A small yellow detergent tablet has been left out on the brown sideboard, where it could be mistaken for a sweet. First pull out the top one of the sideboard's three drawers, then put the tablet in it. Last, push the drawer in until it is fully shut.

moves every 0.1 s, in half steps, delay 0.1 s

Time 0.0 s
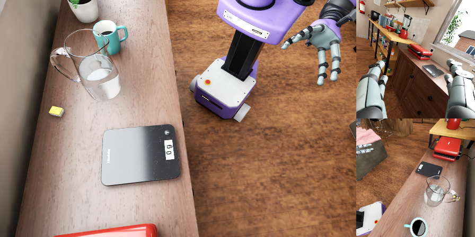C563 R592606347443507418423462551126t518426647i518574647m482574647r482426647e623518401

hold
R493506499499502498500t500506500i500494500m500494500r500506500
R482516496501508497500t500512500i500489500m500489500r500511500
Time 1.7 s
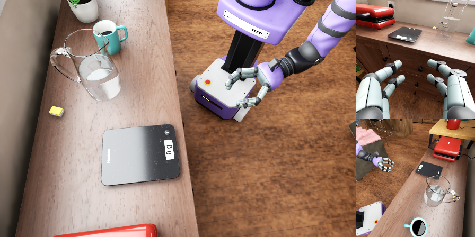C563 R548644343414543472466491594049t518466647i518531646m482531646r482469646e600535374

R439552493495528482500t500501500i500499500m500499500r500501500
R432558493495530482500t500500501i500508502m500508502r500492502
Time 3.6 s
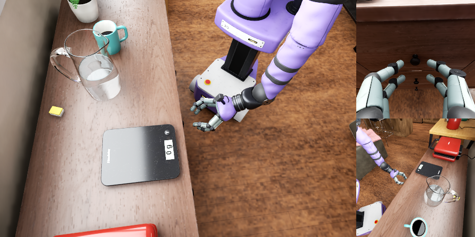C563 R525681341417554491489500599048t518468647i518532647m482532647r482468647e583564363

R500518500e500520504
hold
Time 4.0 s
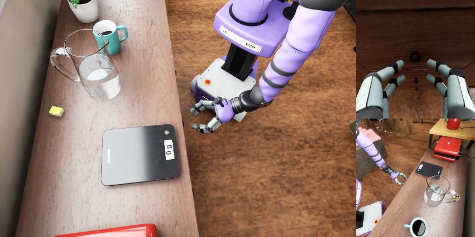C563 R525684341417554491489500599048t518468647i518532647m482532647r482468647e583569363

hold
hold
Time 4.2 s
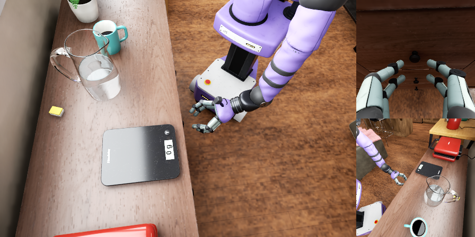C563 R525684342417554491489500599048t518468647i518532647m482532647r482468647e583569363

R490508499
R477516497
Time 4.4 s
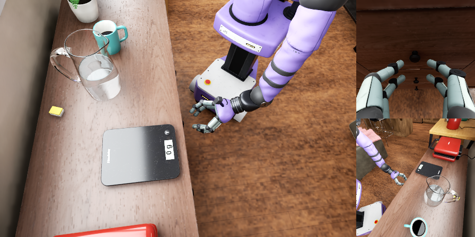C563 R525685341417554491489500599048t518468647i518532647m482532647r482468647e583569363

R463524496
R456530495
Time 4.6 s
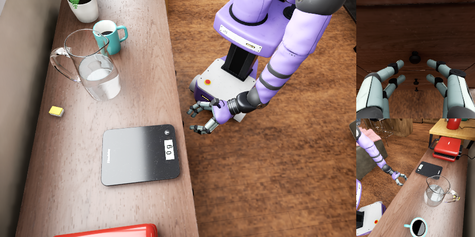C563 R521688341417554491489500599048t518468647i518532647m482532647r482468647e580572362

R459528496
R468520495t500503500i500497500m500497500r500503500
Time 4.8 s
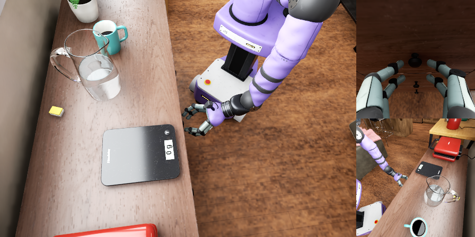C563 R516691340417554491489500599048t518468647i518532647m482532647r482468647e578576361

R477514497t500509500i500491500m500491500r500508500
R481512499t500512500i500488500m500488500r500512500
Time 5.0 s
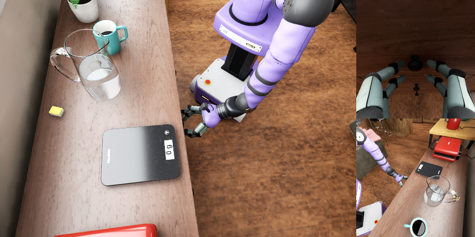C563 R513693340417554491489500599041t518471647i518529647m482529647r482471647e576577360

R490506499t500512500i500488500m500488500r500512500
Rt500512500i500488500m500488500r500512500
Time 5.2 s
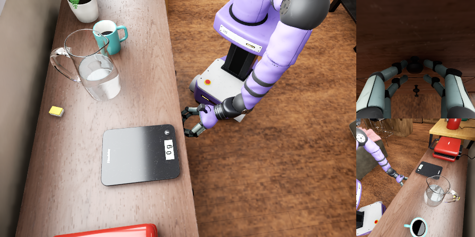C563 R512694340417554491489500599026t518479647i518521647m482521647r482478647e575578360

R500500500t500505498i500494498m500494498r500506498
Rt500513494i500483492m500484492r500516492
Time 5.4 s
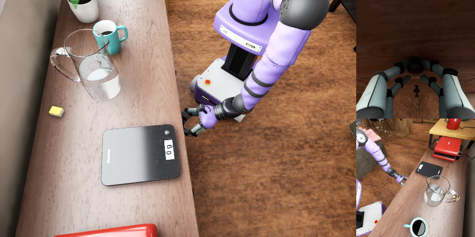C563 R512693339417554491489500599021t518481648i518519647m482516646r482484646e575578360

R501500502t500522488i500469483m500473484r500527484
R515500503t500525486i500467481m500472483r500528483
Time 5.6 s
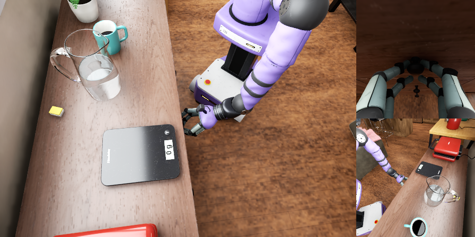C563 R511694339417554491489500599016t518483646i518515645m482506641r482494641e575578360

R531500506t500527486i500466479m500477486r500523486
R559500508t500529483i500463476m500474483r500526483
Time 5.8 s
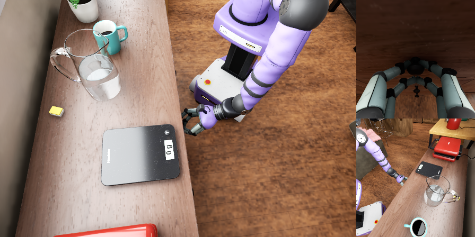C563 R513694339417554490489500599014t518484645i518514645m482505640r482495640e576578360

R582500511t500528484
R602500514
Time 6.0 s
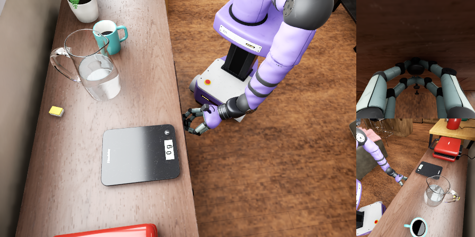C563 R520694340417555490488500599012t518485645i518513644m482505640r482495640e580578360

R612500515r500525484
R617500517
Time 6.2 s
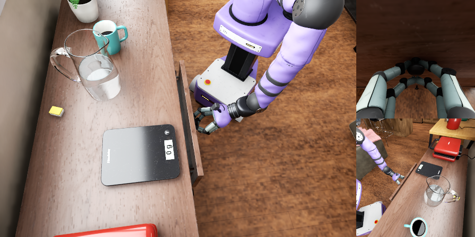C563 R528694341417555490488500599012t518485645i518513644m482505640r482495640e583577360

R619500516
R620500517
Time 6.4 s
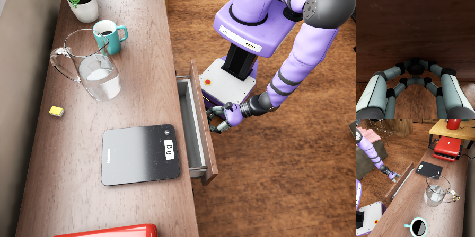C563 R542694343417555490488500599012t518485645i518513644m482505640r482495640e593577361

R620500517
R617500517
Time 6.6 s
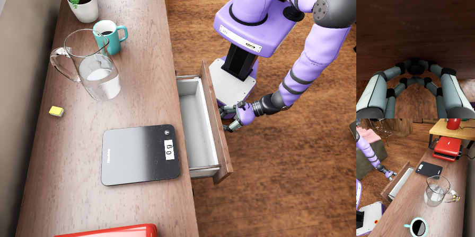C563 R554694344417555490488500599012t518485645i518513644m482505640r482495640e599577362

R615500516
R603500516
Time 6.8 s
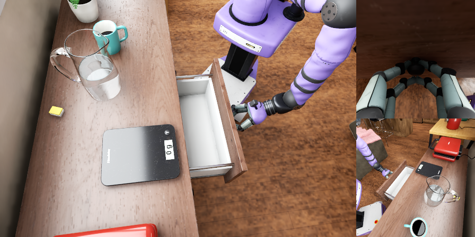C563 R565694345417555490488500599012t518485645i518513644m482505640r482495640e605578363

R588500514t500521490i500472484m500480489r500520489
R566500511t500508497i500489496m500493497r500507497
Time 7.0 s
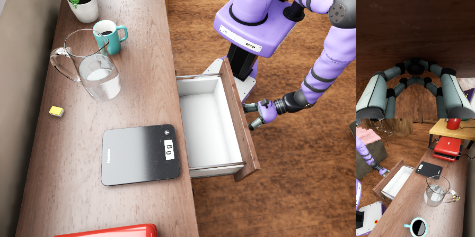C563 R574694346417554490488500599012t518485645i518513644m482505640r482495640e609579364

R549500509t500499500i500500501m500501500r500499500
R529500507t500499500i500501500
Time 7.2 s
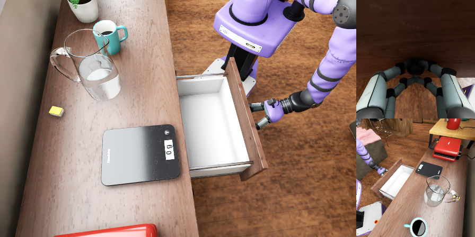C563 R577694346417554490488500599014t518483645i518514645m482505641r482494641e611579365

R519500505t500500499i500501499m500501499r500499499
Rt500500499i500502499m500501500r500499500
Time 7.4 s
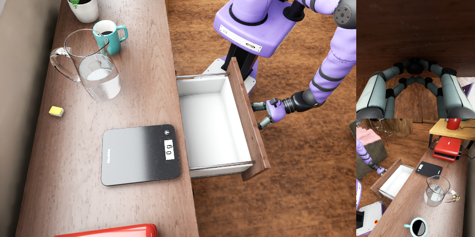C563 R579694347417554491489500599021t519480646i518517646m482507641r482493641e612579365

Rt500497499i500505499m500508501r500492501
Rt500489500i500513500m500518504r500482504
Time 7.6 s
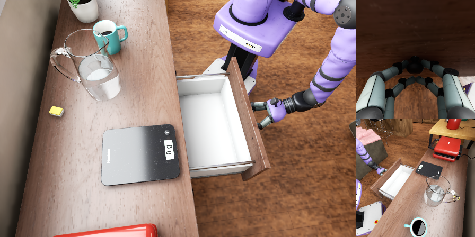C563 R579694347417554491489500599024t519478646i518519646m482507641r482492641e612579365

Rt500487500i500515500m500520505r500480505
Rt500488500i500513500m500516504r500484504
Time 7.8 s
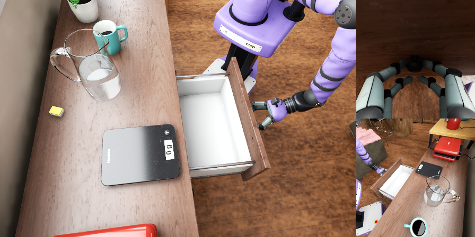C563 R580694347417555491489500599038t519472646i518526646m482518643r482482643e612579365

Rt500497501i500505501m500510502r500491502
R500496500t500502501i500500501r500495501
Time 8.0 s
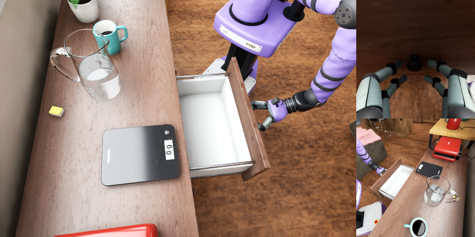C563 R580694347417555491489500599054t519464646i518534646m482529646r482471646e613580365

R510486501
R523470501i500498500m500502500
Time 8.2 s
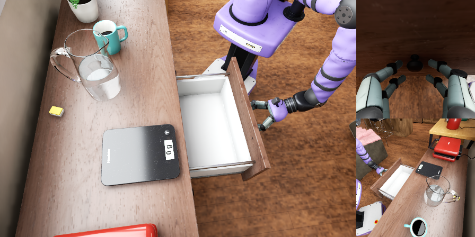C563 R581692347417554491489500599050t519467647i518533647m482531646r482469646e613578366

R535446501
R541422500
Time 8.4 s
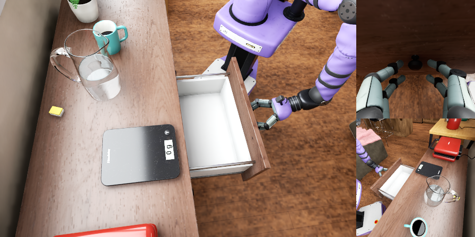C563 R585687347417555491489500599049t519468647i518533647m482532646r482469647e614574367

R532406496
R515398489t500502500i500498500m500498500r500501500
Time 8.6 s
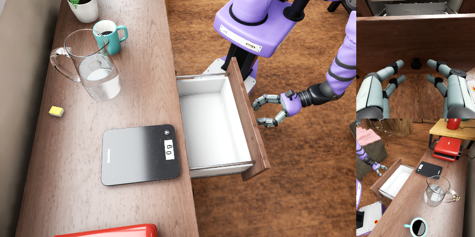C563 R589676347417555490489500599049t519468647i518532647m482532646r482469647e614566371

R491398484t500506499i500492499m500492499r500508499
R472400479t500502500i500498500m500499500r500501500
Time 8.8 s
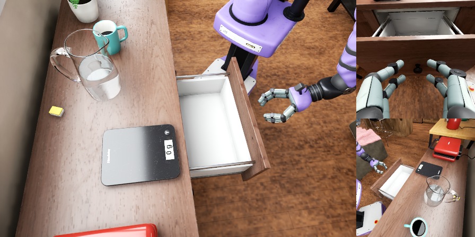C563 R588665345417555490489500599044t519470646i518530646m482530646r482470646e610557375

R454408475501504502500t500507498i500491498m500492498r500509498
R440418474499506503500t500498501i500502501m500502501r500497501
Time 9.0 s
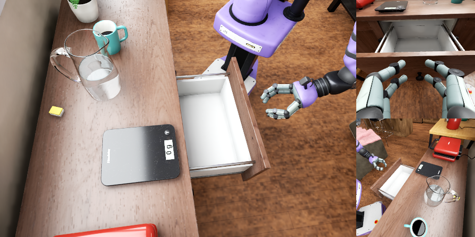C563 R583654342417555491490500599039t519472646i518527646m482528646r482473646e605549378

R424430471500506504500
R415440472500508504500t500496501r500495501
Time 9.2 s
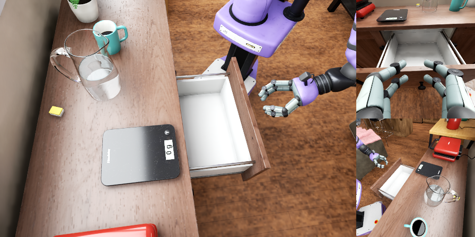C563 R578648340416554493492500600038t519472646i518527646m482527646r482473646e603546380

R408450471500508504500i500502500
R405458473500508504500m500501500
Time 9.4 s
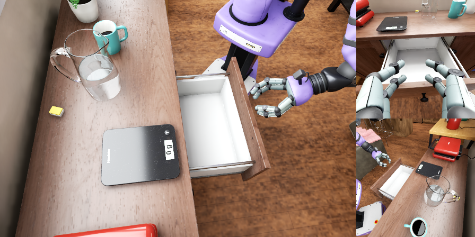C563 R565641336415552496495500600043t519470647i518529647m482529647r482470647e594541382

R400466474500510504500
R398472475499510503500
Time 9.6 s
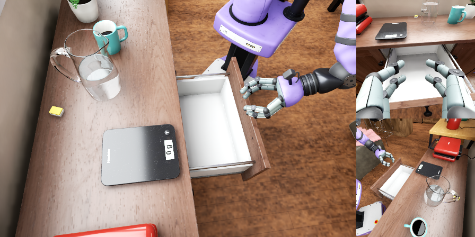C563 R554637333414551500499499600044t519470647i518530647m482530647r482470647e589540382

R397478475499508503500
R397482475500508504500
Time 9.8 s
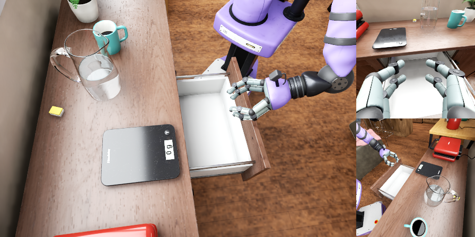C563 R545635331414551502502500600044t519470647i518530647m482530647r482470647e587539382

R398486477500508504500
R396488478497506504500
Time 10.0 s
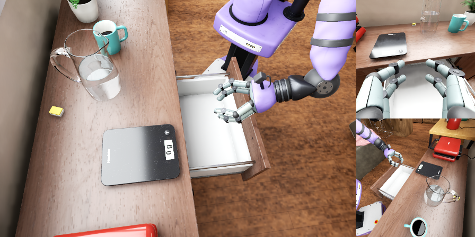C563 R530633328413549506506499600044t519470647i518530647m482530647r482470647e580541381

R394492479499506503500
R394496479500506504500
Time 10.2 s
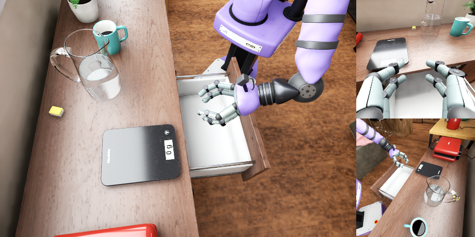C563 R522632327413548507508500600044t519470647i518530647m482530647r482470647e577541380

R395498481500506504500
R394498484500506504500
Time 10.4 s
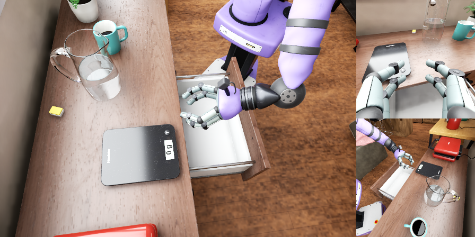C563 R510631324412547510511500599044t519470647i518530647m482530647r482470647e572544379

R394500484499504503500
R394504484499504503500
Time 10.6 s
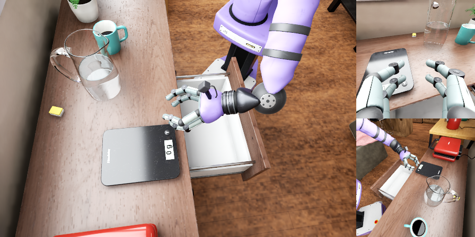C563 R495631322412546513514500599044t519470647i518530647m482530647r482470647e564549376

R394504486500504504500
R393506489500504504500
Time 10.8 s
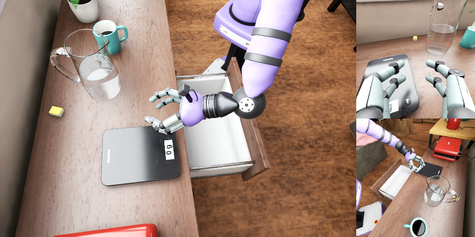C563 R486632321412545514516499599044t519470647i518530647m482530647r482470647e562551375

R394508491499504503500
R393510494499504503500
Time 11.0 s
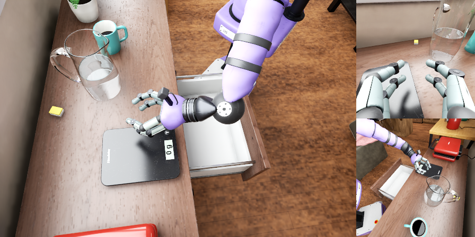C563 R471633320412544517518500598044t519470647i518530647m482530647r482470647e553559373

R393512498499504503500
R394514500499502503500
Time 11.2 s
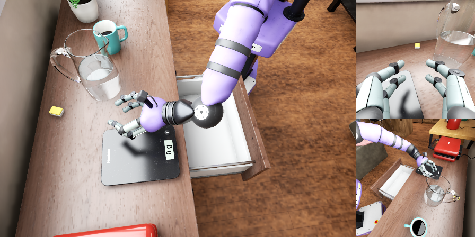C563 R458634319412543519520500598044t519470647i518530647m482530647r482470647e547566372

R395516504497502504500
R396518510497504504500
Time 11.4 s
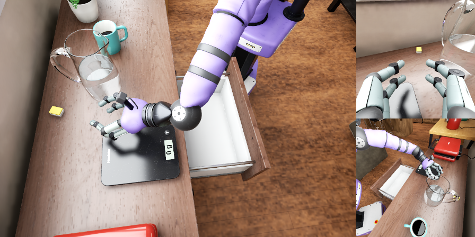C563 R446636320411542520522500598044t519470647i518530647m482530647r482470647e540573372

R401518516498504501500
R411518520498504501500
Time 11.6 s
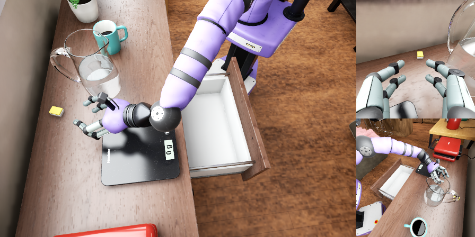C563 R435638322412542521524501597044t519470647i518530647m482530647r482470647e534582373

R434512521500502500500
R461506517502500499500
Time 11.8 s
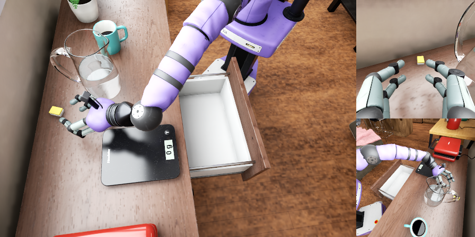C563 R427640324412542522525501597044t519470647i518530647m482530647r482470647e529588374

R481500511
R491500505
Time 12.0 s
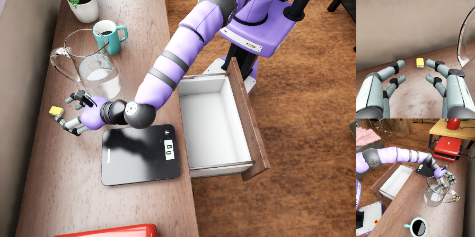C563 R425640325412542523525500597044t519470647i518530647m482530647r482470647e528590375

R497498502
R498500501
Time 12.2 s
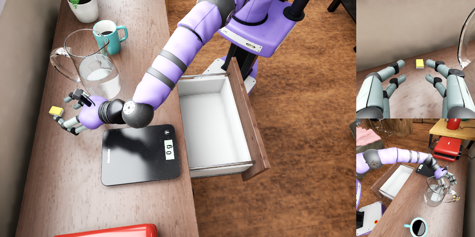C563 R425640325412542523525500597044t519470647i518530647m482530647r482470647e528590375

hold
R500500500t500501500i500499500m500499500r500501500
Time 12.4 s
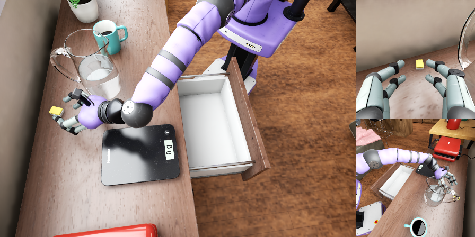C563 R424640326412542523525500597044t519470647i518530647m482530647r482470647e528590375

R490504506500498500500
R473510513500496500500
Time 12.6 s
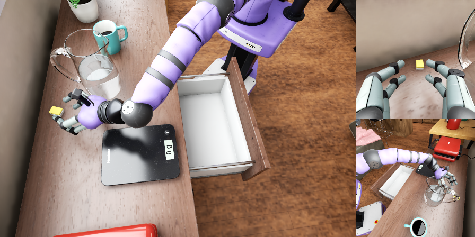C563 R423640326412542522525500597043t519470647i518529647m482529647r482470647e527590375

R456520520500492500500
R446528526501492502500
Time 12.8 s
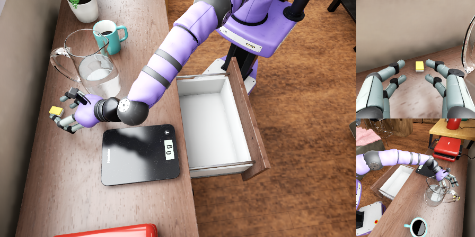C563 R420642327412542521523500597042t519470647i518529647m482529647r482471647e526591376

R452528525501492502500
R462522519t500503500i500497500m500497500r500503500
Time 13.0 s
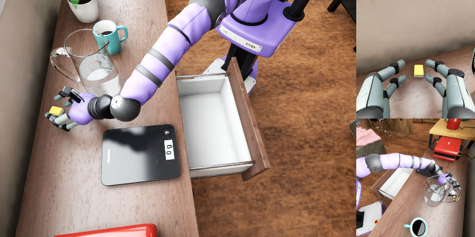C563 R414645330411541519520500598042t519470647i518529647m482529647r482471647e523594378

R473516513499496503500t500509500i500491500m500492500r500509500
R478516510t500512500i500488500m500488500r500512500
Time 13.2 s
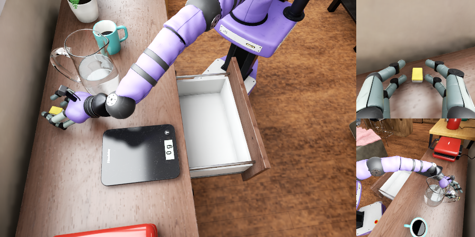C563 R410648332410541516518500598036t519474647i518526647m482526647r482474647e520597380

R490508506500498500500t500503499i500495499m500495499r500505499
Rt500508497i500488496m500487496r500512496
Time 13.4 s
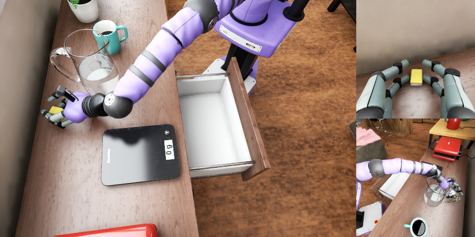C563 R408649333410541516517500598023t519480647i518519647m482520647r482480647e519598380

Rt500503500i500497500m500499500r500501500
Rt500506499i500493498m500492498r500508498
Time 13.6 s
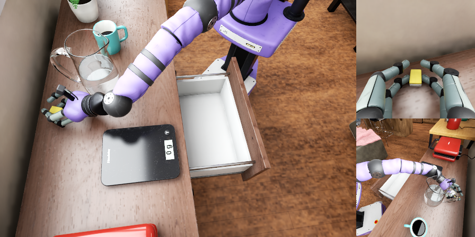C563 R408649334410541516517500598015t519484645i518515645m482519646r482480646e519598381

R502498499t500508497i500488495m500484494r500517494
R502498499t500513494i500481491m500477490r500523490
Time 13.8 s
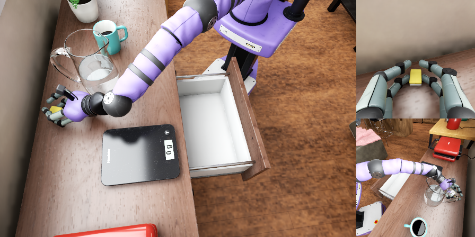C563 R408649334410541516517500599008t519487645i518511644m482519646r482481646e519598381

R504492495t500510496i500486494
R509480495t500505498i500493497m500478491r500522491
